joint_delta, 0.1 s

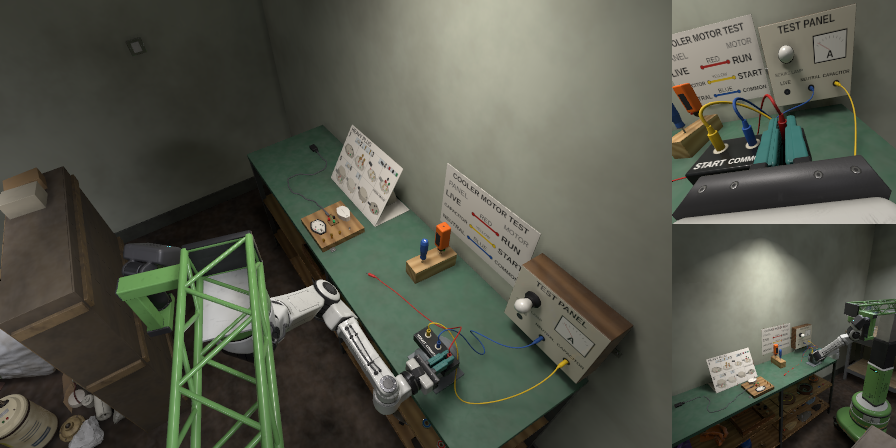R joints 32 51 120 119 46 -91 88, 311 -504 160, 31 -95 -4, -95 -31 0, 11. Torso joints 522. Base. Camera -170 -177 1336, 69 -8 -72, -21 -97 -10

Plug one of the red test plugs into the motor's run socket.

R500500500501502500499489 B500500500
